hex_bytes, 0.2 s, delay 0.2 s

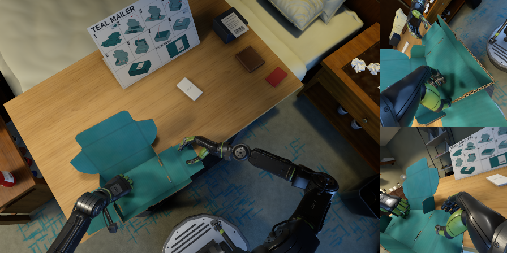R -15 1076 225, -80 44 -42, -52 -16 84, 44, tips 15 17 125, 21 76 126, 4 76 126, -13 77 122, -28 78 109. L -265 1101 83, -26 96 3, -78 -20 -59, 40, tips 15 -20 124, 21 -74 125, 4 -74 125, -13 -75 122, -28 -77 109. Base. Camera 1125, 0 95 30, 100 -1 0

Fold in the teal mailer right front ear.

80A5C37CB7F37F78788AD800800800800800800800800800800800800800800800800800800800800800753800800800800800800800800800800800800800800800800800800
